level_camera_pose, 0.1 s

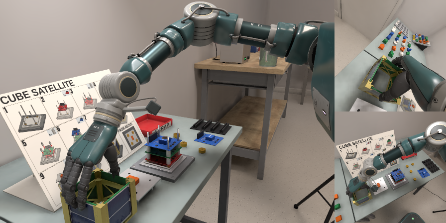R -147 330 488, -1 100 0, -48 -1 -88, 96, tips 15 -10 123, 21 101 125, 4 101 126, -12 101 122, -28 95 107. Base. Camera 420, 0 31 95, 100 1 0
R463583372499600500452499412096t500500500i500500500m500500500r500500500l500500500 B500500500

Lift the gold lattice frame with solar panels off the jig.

R463584372497600500452499412081t500556496i499464501m501475499r501488501
